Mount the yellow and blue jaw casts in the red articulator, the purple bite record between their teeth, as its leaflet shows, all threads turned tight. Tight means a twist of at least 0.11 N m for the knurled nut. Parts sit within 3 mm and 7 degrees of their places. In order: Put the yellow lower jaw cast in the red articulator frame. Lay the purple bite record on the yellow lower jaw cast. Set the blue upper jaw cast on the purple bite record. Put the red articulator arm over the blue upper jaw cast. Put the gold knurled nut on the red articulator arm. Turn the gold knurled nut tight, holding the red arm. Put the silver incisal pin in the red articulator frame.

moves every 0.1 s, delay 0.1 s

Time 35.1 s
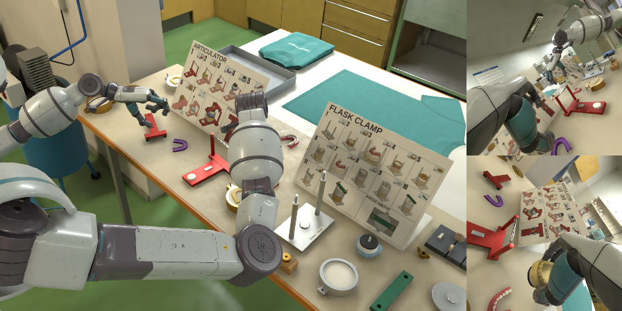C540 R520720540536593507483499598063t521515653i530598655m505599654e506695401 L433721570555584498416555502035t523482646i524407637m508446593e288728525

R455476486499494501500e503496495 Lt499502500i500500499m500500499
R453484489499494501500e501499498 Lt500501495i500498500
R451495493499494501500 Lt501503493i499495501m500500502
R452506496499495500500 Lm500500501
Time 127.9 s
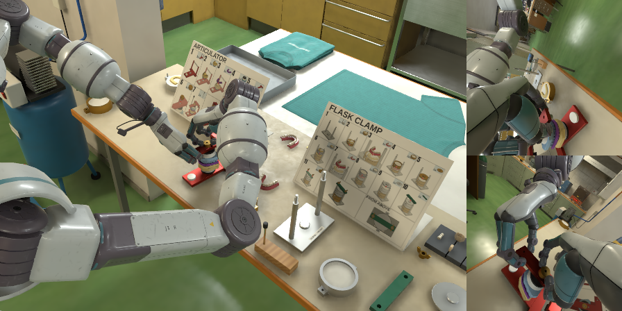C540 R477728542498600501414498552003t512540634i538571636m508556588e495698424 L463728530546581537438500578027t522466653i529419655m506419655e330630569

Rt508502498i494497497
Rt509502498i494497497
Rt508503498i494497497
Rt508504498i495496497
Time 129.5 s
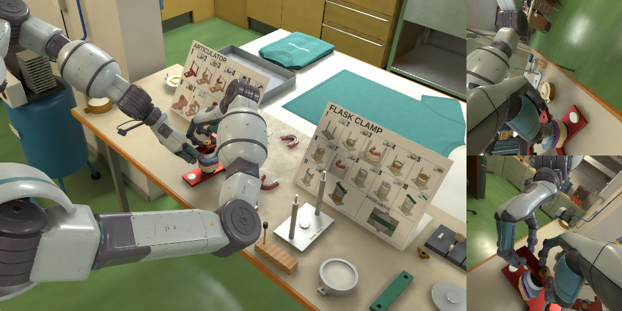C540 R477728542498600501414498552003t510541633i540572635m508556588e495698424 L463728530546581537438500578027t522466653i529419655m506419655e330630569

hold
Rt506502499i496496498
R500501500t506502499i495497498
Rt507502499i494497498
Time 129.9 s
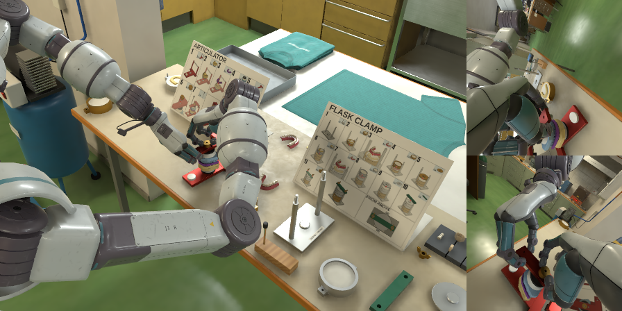C540 R477728542498600501414498552003t513540634i538572636m508556588e495698424 L463728530546581537438500578027t521466653i529419655m506419655e330630569

Rt508502498i494497497
Rt509503498i494497497
Rt509503498i495496497
Rt507504498i496496498
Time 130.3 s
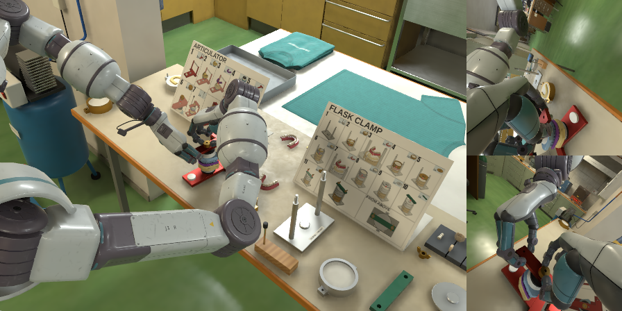C540 R477728542498600501414498552008t520537634i530575636m508556588e495698424 L463728530546581537438500578027t521466653i529419655m506419655e330630569

Rt503499500i497500500
Rt502498500i499503500
Rt502497500i500505500
Rt499498499i502503499
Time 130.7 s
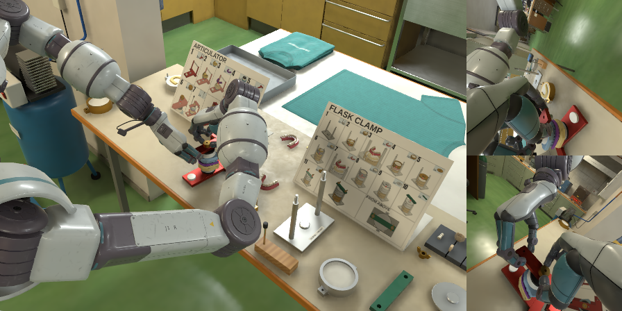C540 R477728542498600501414498552012t524535634i527578636m508556588e495698424 L463728530546581537438500578027t521466653i529419655m506419655e330630569

Rt493500500i507501500
Rt488502500i512497500
Rt486504500i512495500
Rt491505500i507494500
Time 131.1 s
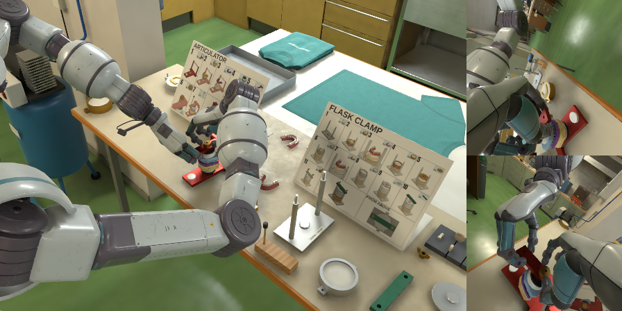C540 R477728542498600501414498552012t515534634i537578636m508556588e495698424 L463728530546581537438500578027t521466653i529419655m506419655e330630569

Rt498506499i501494499
Rt504507499i497492498
Rt506507499i496492498
Rt505504500i496495499
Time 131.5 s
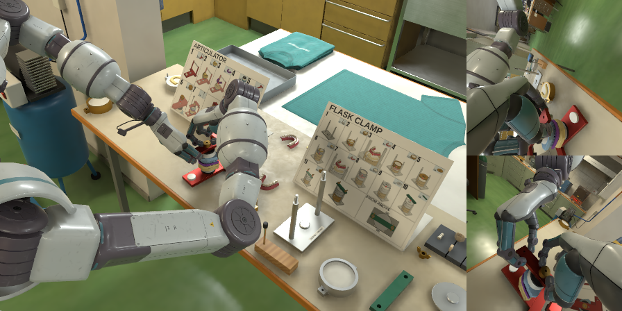C540 R477728542498600501414498552002t511541633i540571635m508556588e495698424 L463728530546581537438500578027t521466653i529419655m506419655e330630569

Rt505503499
Rt506502499i495497498
Rt507502498i495498497
Rt508502498i494498497
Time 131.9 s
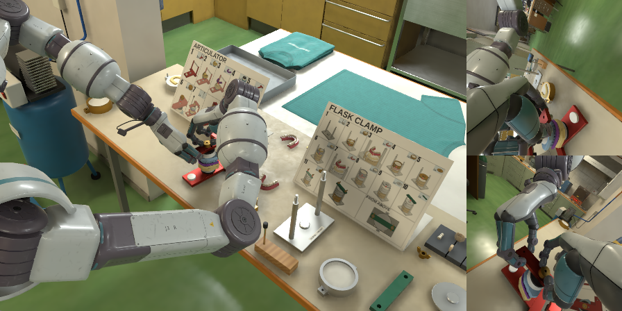C540 R477728542498600501414498552004t514539634i537572636m508556588e495698424 L463728530546581537438500578027t521466653i529419655m506419655e330630569

Rt509503498i494497497
Rt508503499i494496498
Rt507504498i495496498
Rt506505498
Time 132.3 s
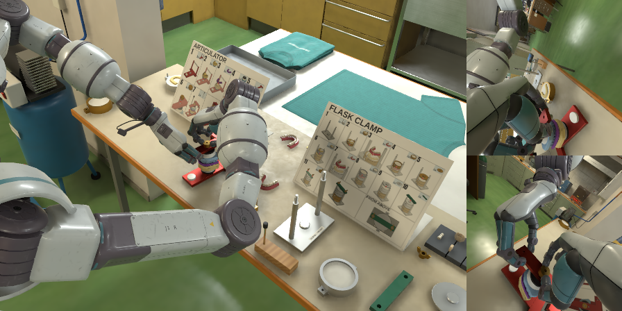C540 R477728542498600501414498552009t521536634i529575636m508556588e495698424 L463728530546581537438500578027t521466653i529419655m506419655e330630569

Rt503499499i498502499
Rt502497500i500505500
Rt500497500i501504500
Rt495499500i505502500
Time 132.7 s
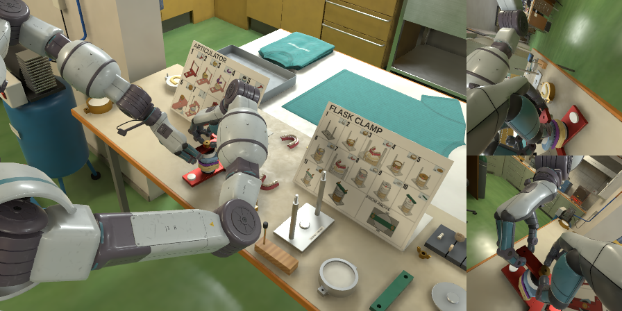C540 R477728542498600501414498552013t524534634i527579636m508556588e495698424 L463728530546581537438500578027t521466653i529419655m506419655e330630569

Rt489501500i510498500
Rt487504500i513495500
Rt489505500i509494500
Rt495505499i503494499
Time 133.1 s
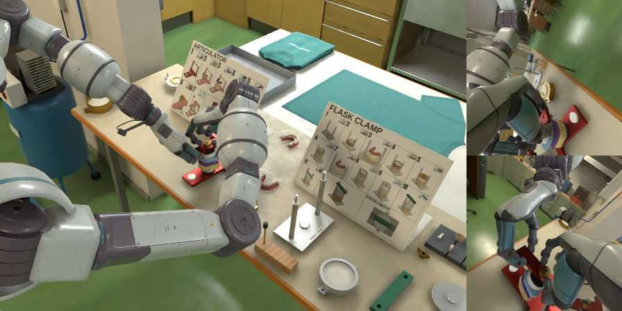C540 R477728542498600501414498552010t512536634i539577636m508556588e495698424 L463728530546581537438500578027t521466653i529419655m506419655e330630569

Rt502507499i498493498
Rt505508499i496493498
Rt506505500
Ri496496499
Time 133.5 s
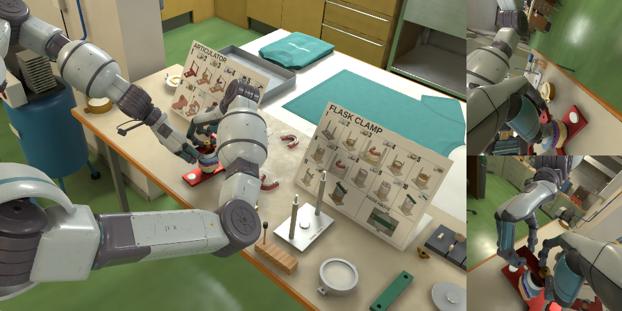C540 R477728542498600501414498552001t511542634i539571635m508556588e495698424 L463728530546581537438500578027t521466653i529419655m506419655e330630569

Rt506502499i496497498
Rt507502499i495497498
Rt507502498i494497497
Rt509502498i494497497
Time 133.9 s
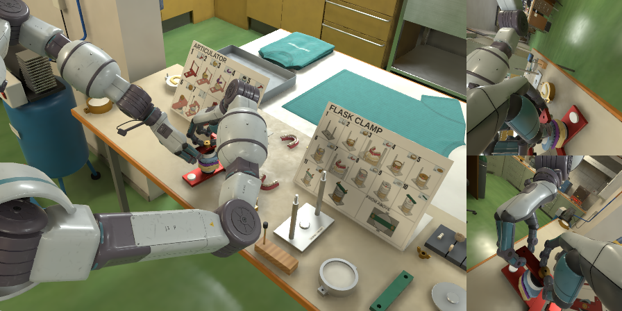C540 R477728542498600501414498552005t515539634i536573636m508556588e495698424 L463728530546581537438500578027t521466653i529419655m506419655e330630569

Rt509503498i494497498
Rt509504498i495496498
Ri496496498
Rt503499499i497501499
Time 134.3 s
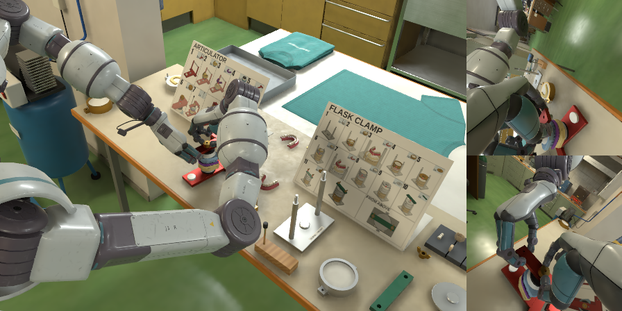C540 R478728542498600501414498552009t522536634i528575636m508556588e495698424 L463728530546581537438500578027t521466653i529419655m506419655e330630569

Rt502498499i499503499
Rt501497500i500504500
Rt498498500i504503500
Rt492500500i509500500
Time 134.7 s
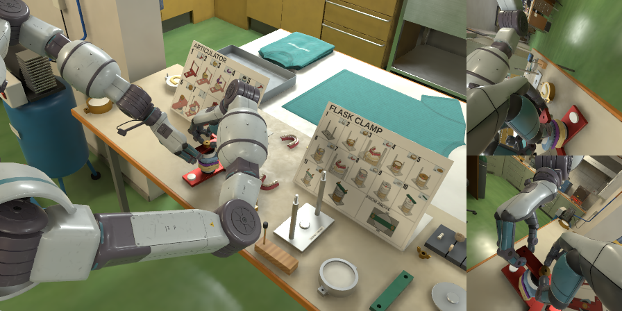C540 R477728542498600501414498552014t524533634i527579635m508556588e495698424 L463728530546581537438500578027t521466653i529419655m506419655e330630569

Rt487502500i512496500
Rt487505500i511495500
Rt492505500i505495500
Rt499507499i500494499
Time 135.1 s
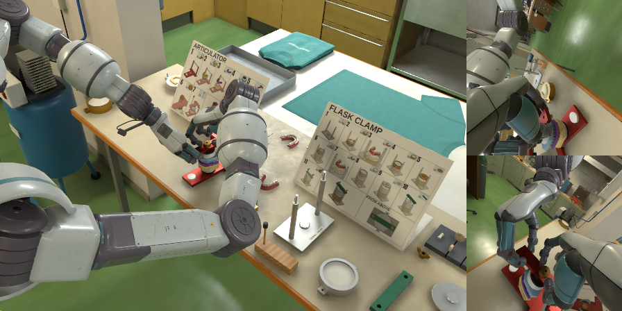C540 R477728542498600501414498552009t510536634i540576636m508556588e495698424 L463728530546581537438500578027t521466653i529419655m506419655e330630569

Rt504508499i496492498
Rt506507499i496493498
Rt505504500
Rt505502499i496497498
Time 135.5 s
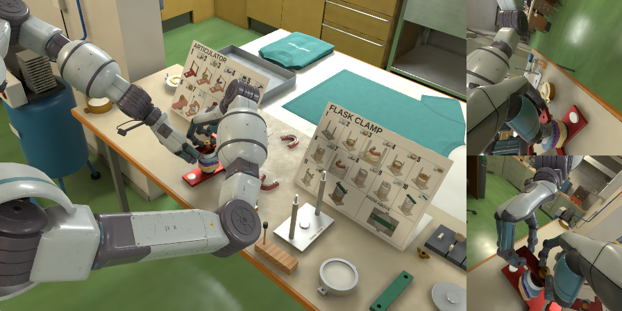C540 R477728542498600501414498552001t512542634i539571635m508556588e495698424 L463728530546581537438500578027t521466653i529419655m506419655e330630569

Rt506502499i495497498
Rt507501499i494498498
Rt508502498i494497497
Rt509503498i494497497
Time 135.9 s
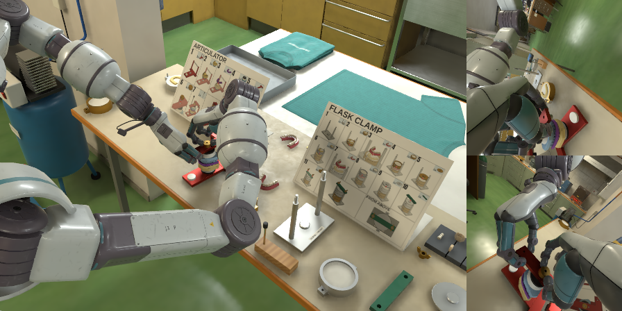C540 R477728542498600501414498552006t515539634i535573636m508556588e495698424 L463728530546581537438500578027t521466653i529419655m506419655e330630569

Rt509503498i495496498
Rt508504498i496496498
hold
Rt503499499i498502499
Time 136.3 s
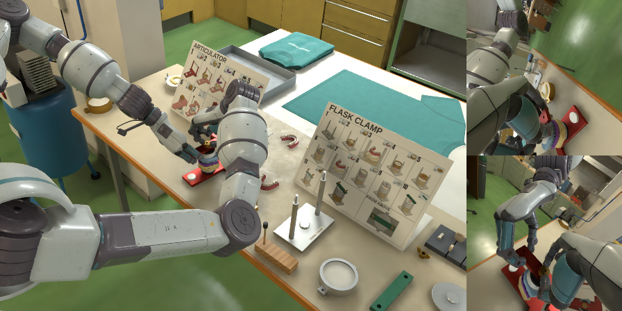C540 R478728542498600501414498552009t523536634i528576636m508556588e495698424 L463728530546581537438500578027t521466653i529419655m506419655e330630569

Rt502497500i500505500
Rt500497500i502504500
Rt494499500i506501500
Rt489501500i511497500
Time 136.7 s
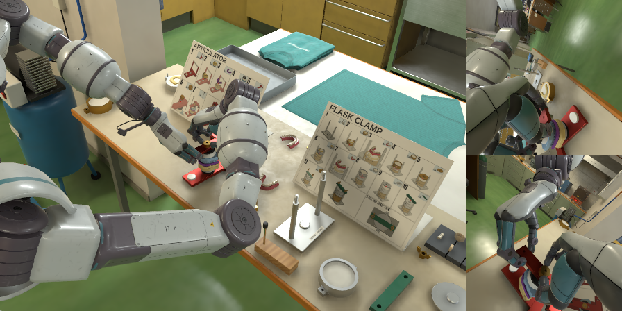C540 R477728542498600501414498552014t524533634i528580636m508556588e495698424 L463728530546581537438500578027t521466653i529419655m506419655e330630569

Rt486504500i512495500
Rt490505500i508494500
Rt497506499i502494499
Rt503507499i498493498
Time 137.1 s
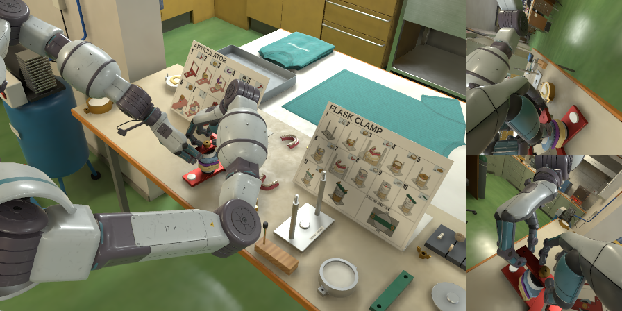C540 R477728542498600501414498552007t509537634i541574636m508556588e495698424 L463728530546581537438500578027t521466653i529419655m506419655e330630569

Rt505508499i495493498 Lt503483496m500506498
Rt505505500
Rt505503499
Rt506502499i496497498
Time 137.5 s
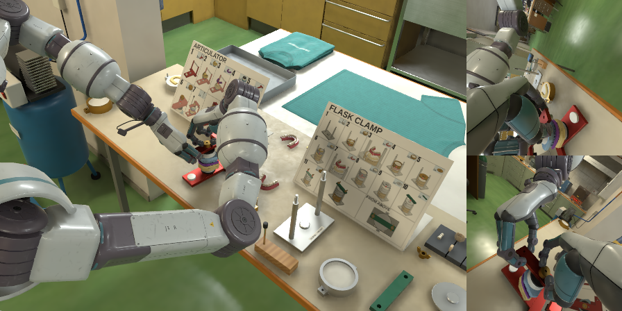C540 R477728542498600501414498552002t512541634i538571636m508556588e495698424 L463728530546581537438500578027t522466653i529419655m506419655e330630569

Rt507502499i495497498
Rt508502498i494498497
Rt509502498i494497497
Rt509503498i494497497
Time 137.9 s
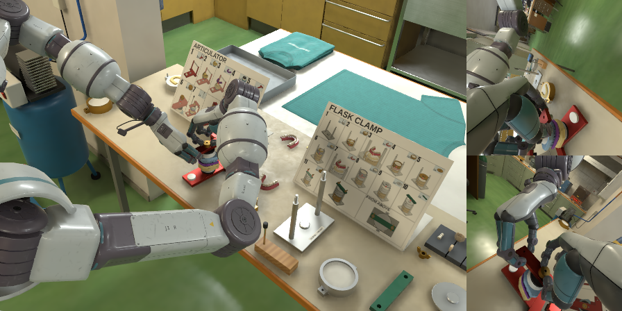C540 R477728542498600501414498552007t516538634i534574636m508556588e495698424 L463728530546581537438500578027t522466653i529419655m506419655e331630569

Rt508504498i495496498
Rt507504498
Rt503499500i498501500
Rt502498500i500504500
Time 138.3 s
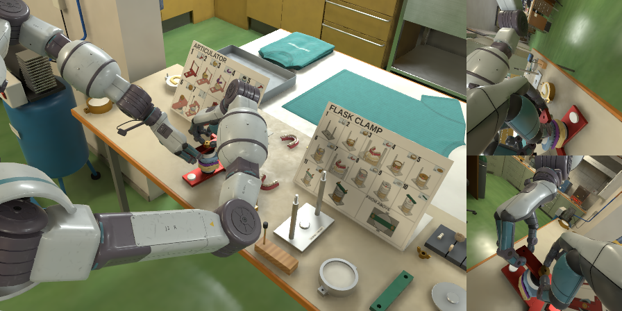C540 R478728542498600501414498552010t524536634i527576636m508556588e495698424 L463728530546581537438500578027t522466653i529419655m506419655e330630569

Rt501497499
Rt497498499i504502499
Rt491500500i509499500
Rt486503500i512496500
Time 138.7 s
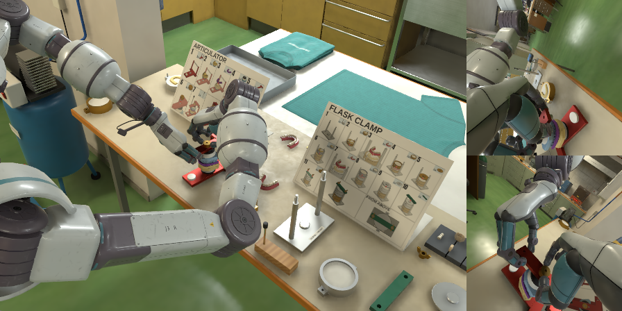C540 R477728542498600501414498552014t523533633i529580635m508556588e495698424 L463728530546581537438500578027t522466653i529419655m506419655e330630569

Rt487505500i510495500
Rt494506500i505494500
Rt501507500i499493499 Lt501483495i500512496
Rt505508499i496492498
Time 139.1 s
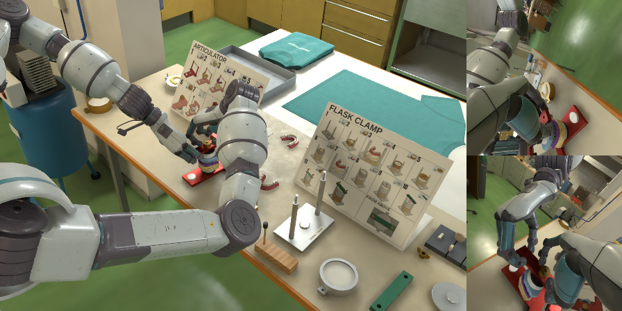C540 R477728542498600501414498552006t509538634i541574636m508556588e495698424 L463728530546581537438500578027t522466653i529419655m506419655e330630569

Rt506505499i496494498
hold
Rt506503499i496497498
Rt506502499i495497498
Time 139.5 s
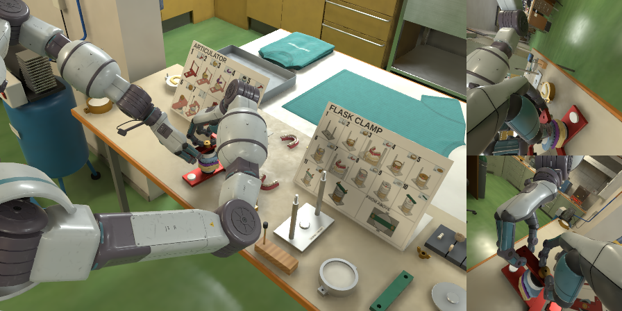C540 R477728542498600501414498552002t512541634i539571636m508556588e495698424 L463728530546581537438500578027t521466653i529420655m506419655e330630569

Rt508502499i494498498
Rt509502498i494497497
Rt509503498i494497497
Rt509504498i495496498
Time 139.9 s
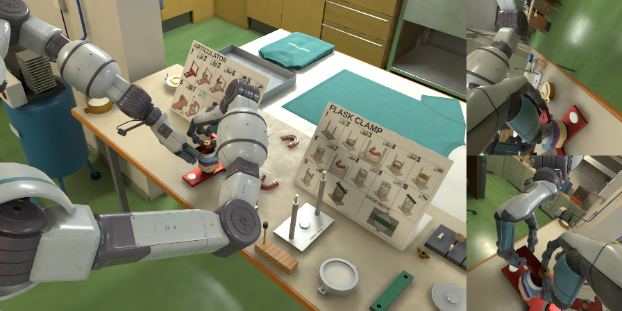C540 R477728542498600501414498552008t518537634i532574636m508556588e495698424 L463728530546581537438500578027t521466653i529420655m506419655e330630569

Rt508505498i496496498
Rt504499499i497500499
Rt503499499i499502499
Rt502498499i500504499
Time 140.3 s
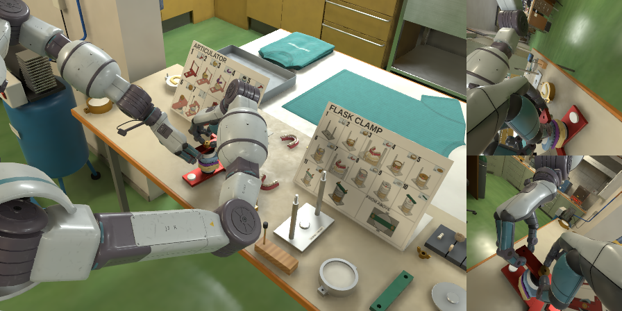C540 R478728542498600501414498552011t524535634i527577636m508556588e495698424 L463728530546581537438500578027t521466653i530420655m506419655e330630569

Rt499498500i502503500
Rt493500500i507501500
Rt487502500i512497500
Rt486504500i512495500
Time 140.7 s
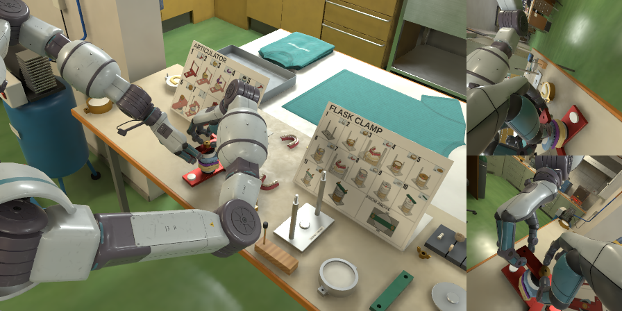C540 R477728542498600501414498552014t520534634i532580636m508556588e495698424 L463728530546581537438500578027t521466653i530420655m506419655e330630569

Rt491505500i507494500
Rt498506499i501494499
Rt504507499i497492498
Rt506507499i496493498
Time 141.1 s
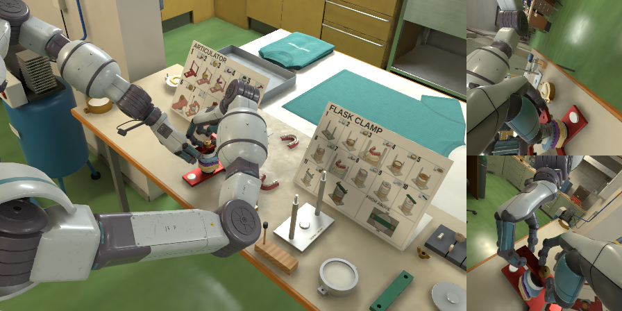C540 R477728542498600501414498552004t510540633i540572635m508556588e495698424 L463728530546581537438500578027t521466653i530420655m506419655e330630569

Rt505504500i496495499
Rt505503499
Rt506502499i495497498
R500501500t507502498i494497497
